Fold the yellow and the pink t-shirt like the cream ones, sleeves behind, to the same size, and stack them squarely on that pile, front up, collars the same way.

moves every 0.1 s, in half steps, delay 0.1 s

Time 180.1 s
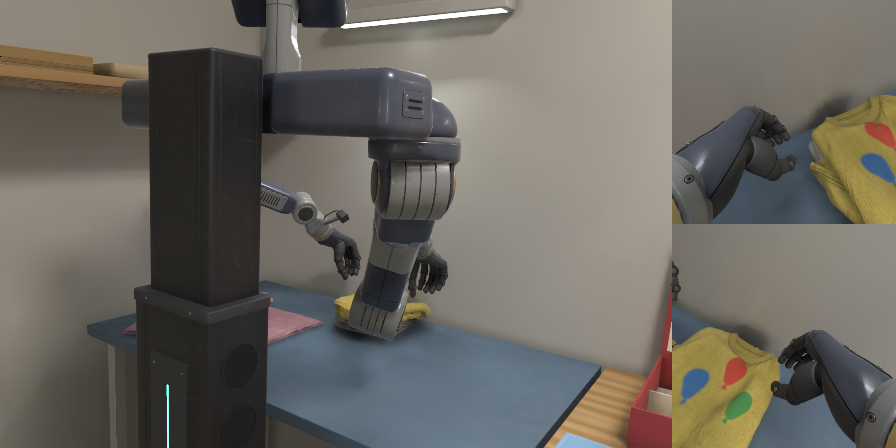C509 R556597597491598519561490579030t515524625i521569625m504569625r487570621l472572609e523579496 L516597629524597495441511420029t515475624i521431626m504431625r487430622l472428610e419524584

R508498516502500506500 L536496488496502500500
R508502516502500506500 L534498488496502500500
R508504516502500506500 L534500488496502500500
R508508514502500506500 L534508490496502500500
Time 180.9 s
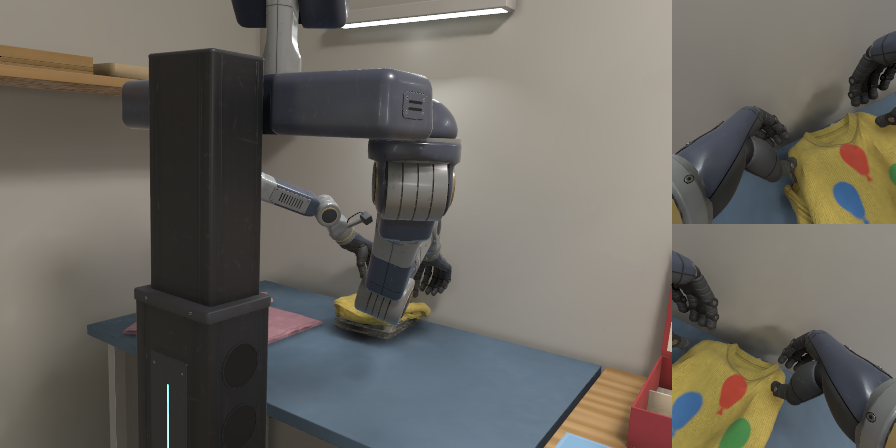C509 R559601604482596521561494579030t515524625i521570625m504569625r487570621l472572609e527574501 L531601625525596488439506421029t515476624i521431626m504431625r487430622l472428610e431527587

R502506502 L512508494498500500500
R502502500 L506504496
hold
hold
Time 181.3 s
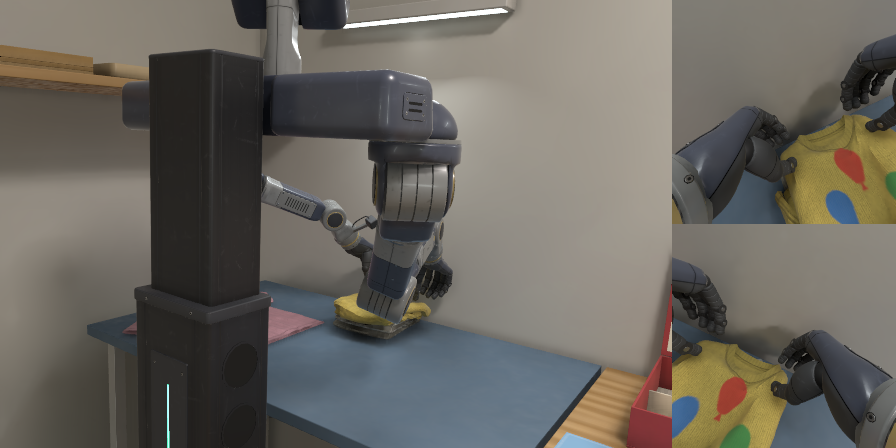C509 R559602605481596520561495579030t515524625i521570625m504569625r487570621l472572609e527574502 L533602625525596487439505421029t515476624i521431626m504431625r487430622l472428610e433528587

hold
R500500498 L500498498
R502504500500500502500 L502502500
R504506500 L502504500498500502500
R506506500498502502500 L502506502
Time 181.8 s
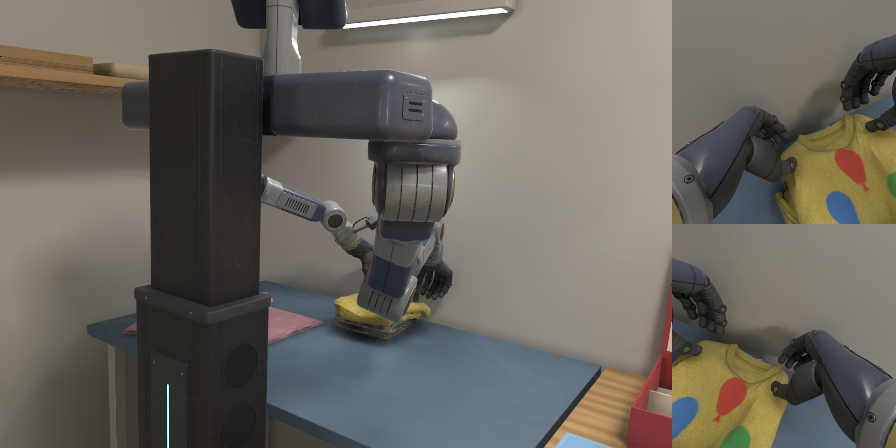C509 R560603606480596520561496579030t515524625i521570625m504569625r487570621l472572609e527574502 L533603625524596486439504421029t515476624i521431626m504431625r487430622l472428610e434529587

R506508500 L502506502498500502500
R504508500498500502500 L502508500498500502500
R504508500498500502500 L502508500
R504508500498500502500 L502508500498500502500
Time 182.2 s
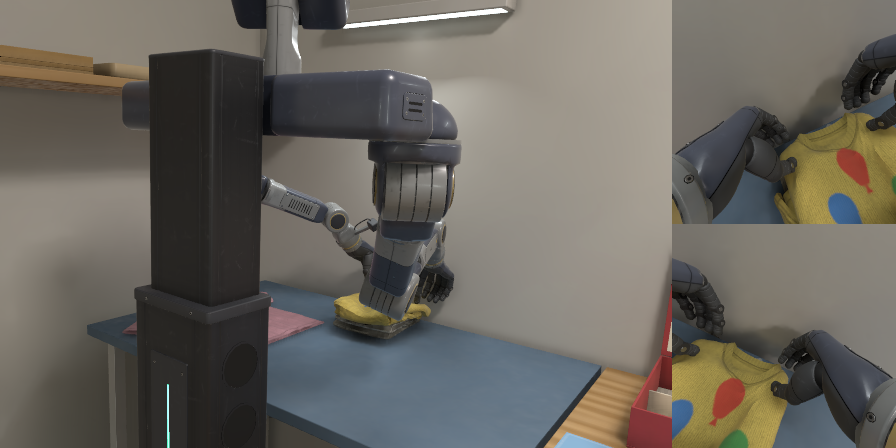C509 R561606606479596518561499579030t515524625i521570625m504569625r487570621l472572609e528572503 L533605627523596485439502421029t515476624i521431626m504431625r487430622l472428610e435530587

R502508498 L502508500
R500510498500500502500 L502508498
R500510498 L500508498
R500508498 L500508498
